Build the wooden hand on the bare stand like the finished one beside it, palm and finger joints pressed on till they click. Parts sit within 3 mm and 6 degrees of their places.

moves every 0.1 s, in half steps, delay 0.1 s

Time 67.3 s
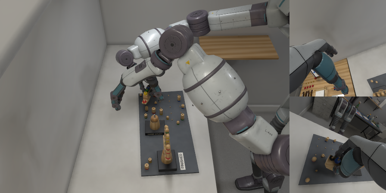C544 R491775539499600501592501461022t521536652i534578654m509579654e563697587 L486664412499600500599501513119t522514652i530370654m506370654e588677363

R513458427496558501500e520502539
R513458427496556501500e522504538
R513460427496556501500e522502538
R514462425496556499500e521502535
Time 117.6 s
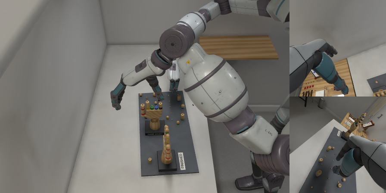C544 R531776542500600497496497400011t522536653i523580655m509554592e609695640 L486664412499600500599501513119t522514652i530370654m506370654e588677363

R537550538
R519540520502500499500
R508526507
R501510502
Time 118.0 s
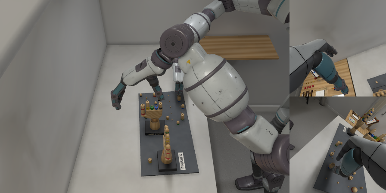C544 R538786550500600500496500400011t522536653i523580655m509554592e615693644 L486663412499600500599501513119t522514652i530370654m506370654e588677363

hold
hold
R500510492t500499500i500501500
R500520485
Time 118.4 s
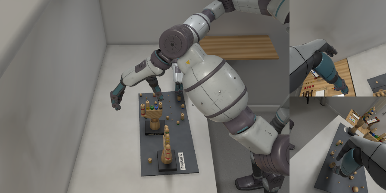C544 R537786550500600500496500400011t522536653i523580655m509554592e615693644 L486664412499600500599501513119t522514652i530370654m506370654e588677363

R502532488t500498500i500502499
R500536494t500501500i500499500
R500540500i500499500
R499538502i500499500
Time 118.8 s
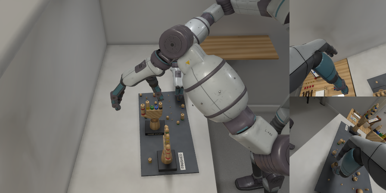C544 R538793548501600500496500400012t522535653i523581655m509554592e614697642 L486664412499600500599501513119t522514652i530370654m506370654e588678363

R502528501t499504500i500496500
R501514498t499505500i500495500
R498504499i501495500
Rt500504500i501494500
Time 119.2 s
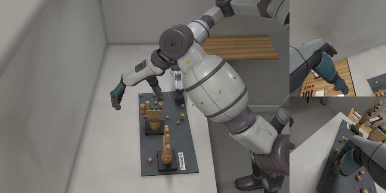C544 R538798548501600500496500400006t521539653i523577655m509554592e613699640 L486664412499600500599501513119t522514652i530370654m506370654e588677363

Rt501503499i501496499
Rt501509497i501491497m500500497
R499498502t502515495i502486494m500499496
R498484501m500500496
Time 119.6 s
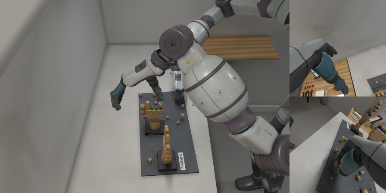C544 R538798548501600500496500400004t521540653i524575655m509554591e613700640 L486664412499600500599501513119t522514652i530370654m506370654e588677363

R492466498t501513496i502487496m500500496
R472454488t501512497m500500496
R453452476i502488497m500500496e465494483
R438446463m500500496
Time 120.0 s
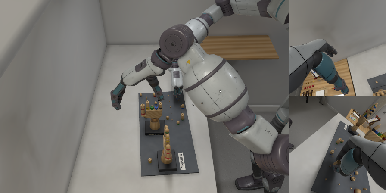C544 R534790546500600500496500400003t521541653i524575655m509554586e612698641 L486663412499600500599501513119t522514652i530370654m506370654e588677363

R433440457t502512497m500500496
R436434448t502511497m500500496
R441434445m500501497
R446432442499498502500m500501498
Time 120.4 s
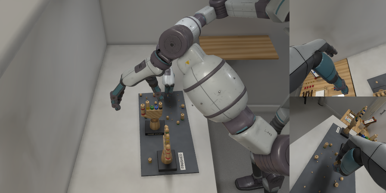C544 R520778537501600500496500400003t521541653i524575655m509554580e602698634 L486664412499600500599501513119t522514652i530370654m506370654e588678363

R449432439e446492459
R453434434e444488456
R456434431e445488454
R461436428e445490452
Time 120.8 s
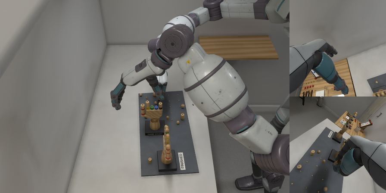C544 R509762522500600500497500400004t521541653i524575655m509555579e588696623 L486664412499600500599501513119t522514652i530370654m506370654e589677363

R466438425e446490450
R470440420e447490447
R475448417e450490445
R484462420500498500500e455492447
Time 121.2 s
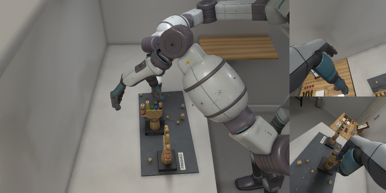C544 R503751507500600500497500400004t521541653i524575655m509555579e579695615 L486664412499600500599501513119t522514652i530370654m506370654e588678363

R494480429e466498454
R499504454e481506471
R500522479
R501522498
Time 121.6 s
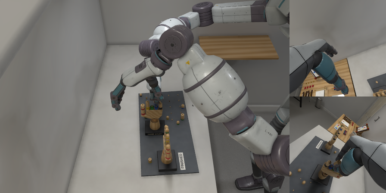C544 R502748495500600501498501400004t521541653i524575655m509555579e572694605 L486664412499600500599501513119t522514652i530370654m506370654e588677363

hold
hold
hold
hold
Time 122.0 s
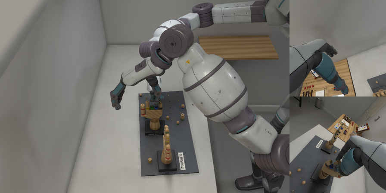C544 R502750495500600500498500400004t521541653i524575655m509555579e572695605 L486664412499600500599501513119t522514652i530370654m506370654e588677363

hold
R502502501
R504504501
R504508499
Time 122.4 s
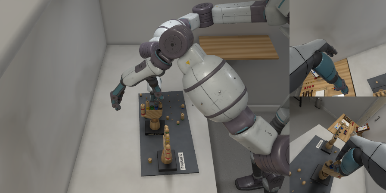C544 R502751495500600500498500400004t521541653i524575655m509555579e572695605 L486664412499600500599501513119t522514652i530370654m506370654e588678363

R502508499
R500508500
R500508500
R500508500
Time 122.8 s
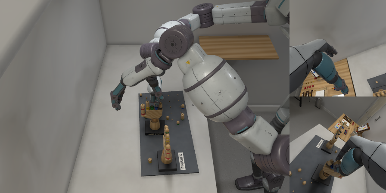C544 R502752495500600500498500400004t521541653i524575655m509555579e573696605 L486664412499600500599501513119t522514652i530370654m506370654e588678363

R500508500
hold
R500502500
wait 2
Rt501506499i501494499
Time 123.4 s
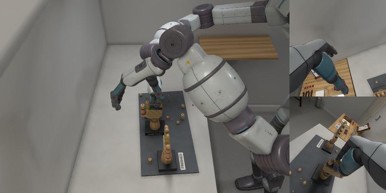C544 R502753495500600500498500400004t521541653i524575655m509555579e573697605 L486664412499600500599501513119t522514652i530370654m506370654e588678363

R500502500t500500501i500499500
Rt500499500i500501500
hold
Rt500500499i500501499
Rt500499500i500501500
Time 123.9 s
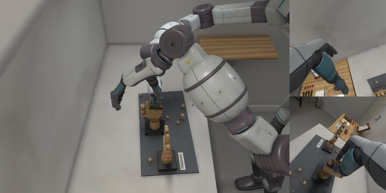C544 R502753495500600500498500400006t521539653i524576655m509555579e573697605 L486664412499600500599501513119t522514652i530370654m506370654e588678363

Rt500496500i499504500
hold
Rt500498500m500500502
Rm500497505
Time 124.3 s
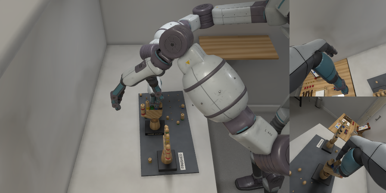C544 R502754495500600500498500400011t521536653i523579655m509555579e573697605 L486664412499600500599501513119t522514652i530370654m506370654e588678363

Rm500499509
Rm500500506
Rm500500504
Rm500500503
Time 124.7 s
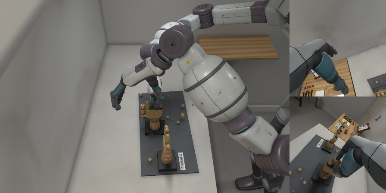C544 R502754495500600500498500400011t521536653i523580655m509554588e573697605 L486664412499600500599501513119t522514652i530370654m506370654e588678363

R500490500m500501504
R500476500m500500503
R499464502498500499500m500500503
R501464504496500499500m499500502
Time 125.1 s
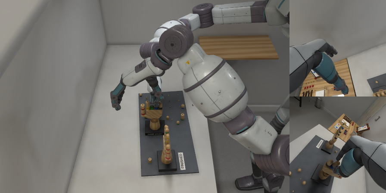C544 R502750495500600500498500400011t521536653i523580655m509554591e573696605 L486664412499600500599501513119t522514652i530370654m506370654e588678363

R500468513492500500500
R498476527485500500500
R496490534481500501500e528506533
R498504529483500501500
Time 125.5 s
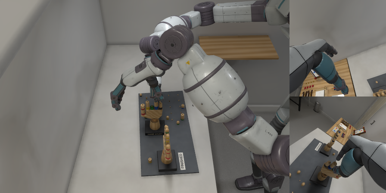C544 R502744498500600493498493400011t521536653i523580655m508554593e575695608 L486664412499600500599501513119t522514652i530370654m506370654e588678363

R499508518487500500500
R500512506
R500512500
R499514498
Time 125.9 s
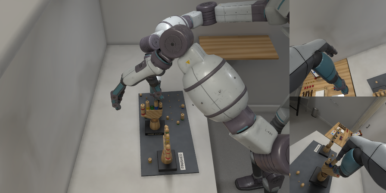C544 R502746501500599485498485401011t521536653i523580655m508554593e579698612 L486664412499600500599501513119t522514652i530370654m506370654e588678363

R500520500
R501520502
R501520502
R501520502
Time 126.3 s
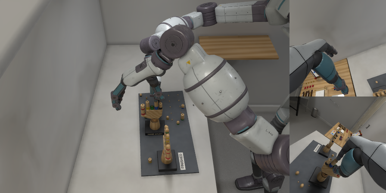C544 R502747500500599484498484401012t521536653i523582655m508554593e579698612 L486664412499600500599501513119t522514652i530370654m506370654e589677363

hold
Ri500498500
Ri500497500
R501508502
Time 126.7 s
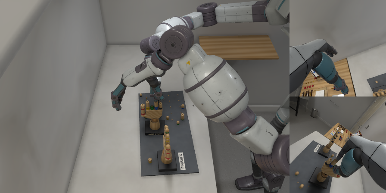C544 R502747500500599483498483401012t521536653i523582655m508554593e579699612 L486664412499600500599501513119t522514652i530370654m506370654e588678363

R501490502
R517484505506500500500
R542490513506500500500i500497499
R567512520506500500500i500500499e535486544
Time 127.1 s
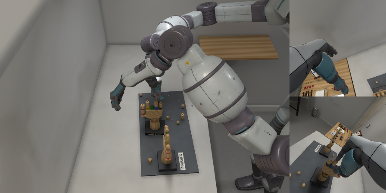C544 R506745502500599486497486401011t521536653i523579655m508554593e581697615 L486664412499600500599501513119t522514652i530370654m506370654e588678363

R584538525506502500500i500501500
R588556526508502500500
R584570525509500498500
R575578522507500498500
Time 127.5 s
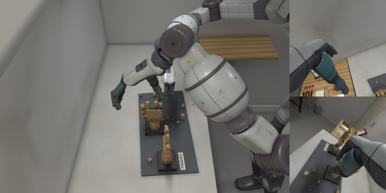C544 R521754507499600491496491400011t521536653i523580655m508554593e588697623 L486663412499600500599501513119t522514652i530370654m506370654e588677363

R569584521507500498500
R562590516509500498500e530512519
R550594513509500498500e520516510
R535590508507500498500e515522500
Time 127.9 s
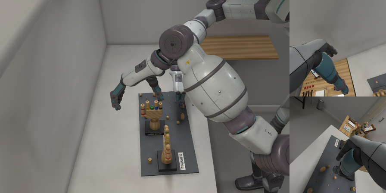C544 R535771511500600497496497400011t521536653i523580655m508554593e597700629 L486664412499600500599501513119t522514652i530370654m506370654e588678363

R519578506504502499500e508524494
R504550501
R502526501
hold
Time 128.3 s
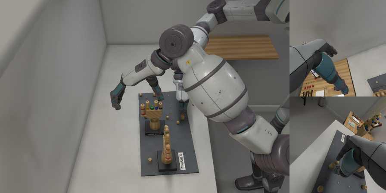C544 R539785512500600500495500400011t521536653i523580655m508554593e599704629 L486664412499600500599501513119t522514652i530370654m506370654e588677363

hold
hold
R500510492t500497500i499504500
R500520487t500499500i499502500
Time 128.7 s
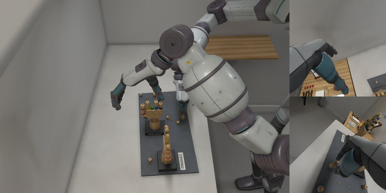C544 R539785512500600500495500400011t521536653i523580655m508554593e599704629 L486664412499600500599501513119t522514652i530370654m506370654e588677363

R499532489t501498500i500502500
R499540498t500502500i500498500
R500544500t501504499i501496499m500500499
R502544501t500502500i500499500m501500500
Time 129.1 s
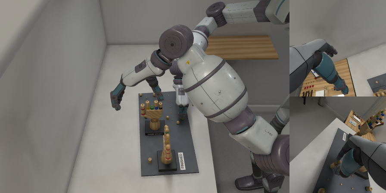C544 R539792510500600500495500400013t521535653i523581655m508554593e598707626 L486664412499600500599501513119t522514652i530370654m506370654e588677363

R500530500t500504500i500497500
R500516500i500497500
Rt500504500i501495500
Rt500504500i501496500m499500500
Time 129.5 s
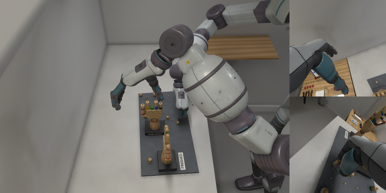C544 R539798510500600500495500400007t522539653i523578655m509554593e598710625 L486664412499600500599501513119t522514652i530370654m506370654e588677363

Rt500501500i499500500
Rt500506498i500495498m500500498
R500496500t501512496i501489496m500499496
R499474502t501513496i502487496
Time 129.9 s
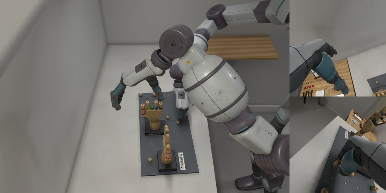C544 R539798510500600500495500400004t521541653i524576654m509554592e598710625 L486664412499600500599501513119t522514652i530370654m506370654e588677363

R495444503m500500496
R483420507t502511497i502489497m500500496e490462514
R471408512m500500496
R456406514m500500496
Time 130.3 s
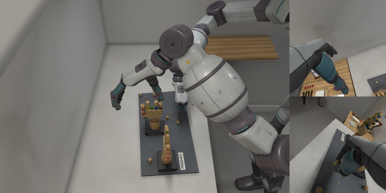C544 R536783512500600500495500400003t521541653i524575654m509554586e597704628 L486664412499600500599501513119t522514652i530370654m506370654e588678363

R448408512t502510497i501490497m500500496
R442412506m500500496
R439414501m500500497
R435416493m500501497e459472475
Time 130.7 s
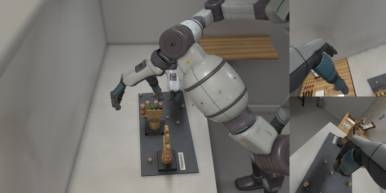C544 R525766513500600499496499400003t521541653i524575654m509554581e594699627 L486664412499600500599501513119t522514652i530370654m506370654e588678363

R433418486e453472467
R432422477e449476460
R432430469m500501499e447482453
R430440456500498500500e442486441
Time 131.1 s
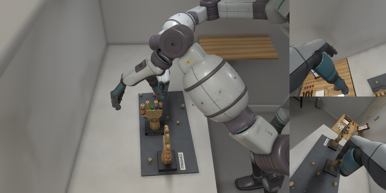C544 R511749510500600500496500400004t521541653i524575654m509555579e585694621 L486664412499600500599501513119t522514652i530370654m506370654e588677363

R431452446e441488432
R443484439
R459518442
R478544462
